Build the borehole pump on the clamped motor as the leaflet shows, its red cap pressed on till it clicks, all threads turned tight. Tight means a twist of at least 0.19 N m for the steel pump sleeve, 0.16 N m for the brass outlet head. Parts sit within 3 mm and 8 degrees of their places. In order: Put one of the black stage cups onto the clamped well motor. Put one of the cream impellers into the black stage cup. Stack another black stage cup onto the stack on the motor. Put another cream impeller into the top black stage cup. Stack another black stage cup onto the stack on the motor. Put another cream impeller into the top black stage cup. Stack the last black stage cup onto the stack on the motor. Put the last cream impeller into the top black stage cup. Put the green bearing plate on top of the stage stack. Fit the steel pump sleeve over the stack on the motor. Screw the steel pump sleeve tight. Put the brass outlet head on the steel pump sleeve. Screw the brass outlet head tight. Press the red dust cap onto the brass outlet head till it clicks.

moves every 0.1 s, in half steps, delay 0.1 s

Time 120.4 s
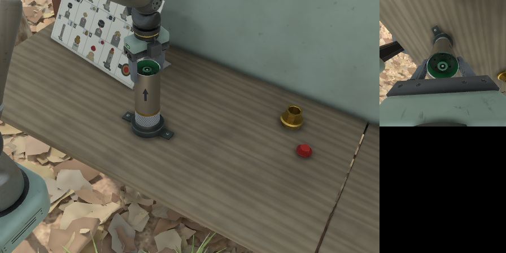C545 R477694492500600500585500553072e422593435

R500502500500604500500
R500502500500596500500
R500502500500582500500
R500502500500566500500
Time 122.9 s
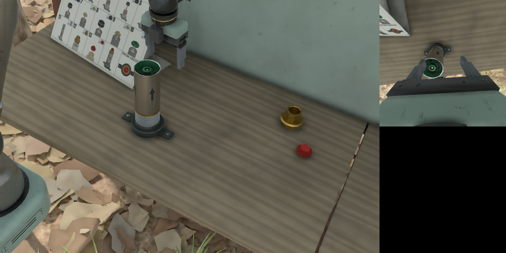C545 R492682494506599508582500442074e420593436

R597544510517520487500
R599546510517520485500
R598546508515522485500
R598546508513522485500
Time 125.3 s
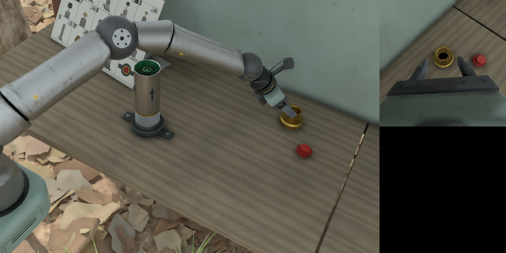C545 R583726501564574520530500405074e463653468

R537546512500498500500
R522532509
R510512504
R504504500
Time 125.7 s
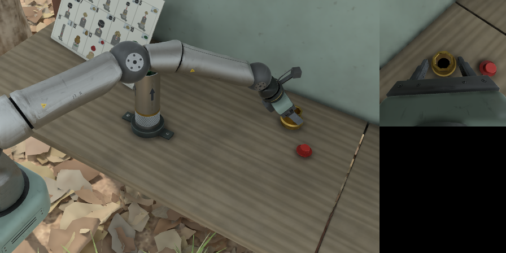C545 R589734503563574521531500405074e468664466

hold
hold
R500500500500500500460
hold
hold
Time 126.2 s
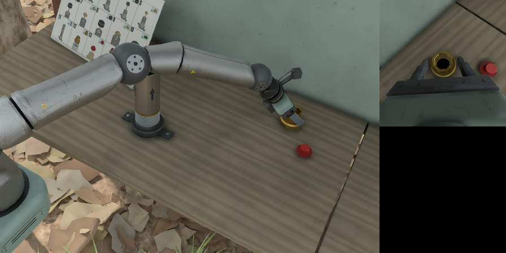C545 R589734503564574521531500405069e468665466

hold
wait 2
R500490500
R498478500500498500500
R488456501500492498500
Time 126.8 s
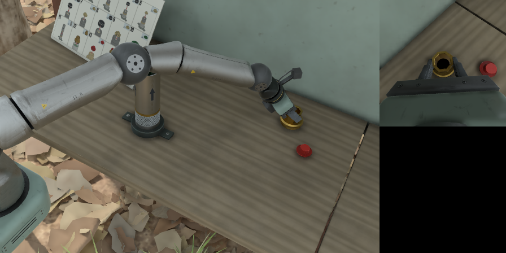C545 R589733503563575521531500405047e468664466

R472442497500486498500
R450434496500478500500
R432438495500472500500
R422440495500466500500
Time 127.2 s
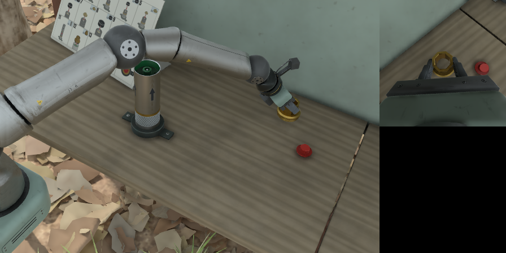C545 R583723502561574527541500409047e465649464

R418444496500462500500
R416442494500462500500
R412442494500462500500
R412442494502462500500
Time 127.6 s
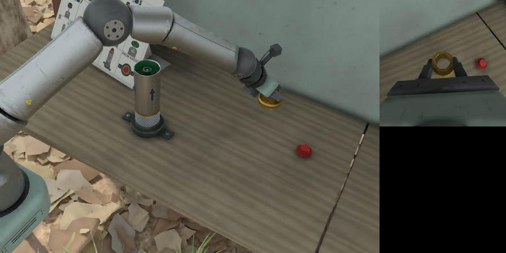C545 R565711501552574542563499423047e459625450

R414442492502462500500
R416442492500462500500
R414444494500462500500
R414444492500462502500
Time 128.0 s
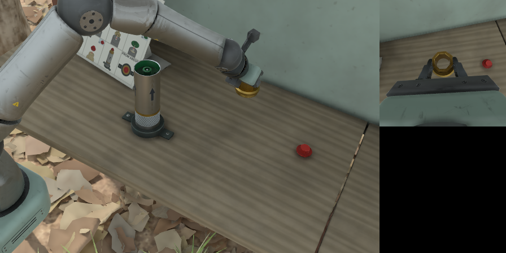C545 R546699500538574555583499444047e451611436

R413444490500462502500
R413444490500460500500
R413444490500462500500
R413444488500462500500
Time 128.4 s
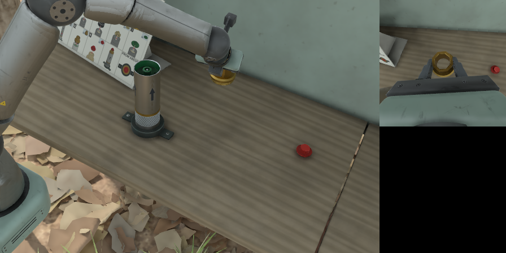C545 R527687499520574564595499470047e442601429

R413446488502462502500
R411454488502462502500
R409464488500462500500
R407474490500462500500
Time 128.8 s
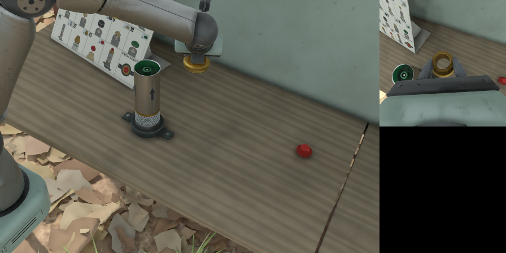C545 R507676496501574567600500498047e431595424

R407486488500462502500
R407500488500464502500
R413508490500466502500
R434508491500474502500
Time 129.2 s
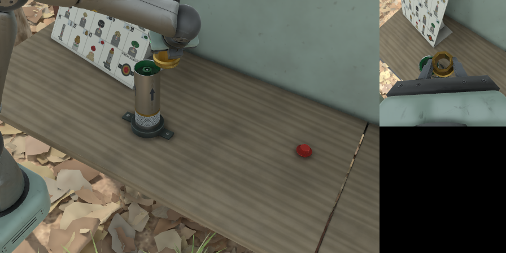C545 R484674494481575564596499529047e421591421

R460506494500484500500
R482502497
R496498498500498502500
hold
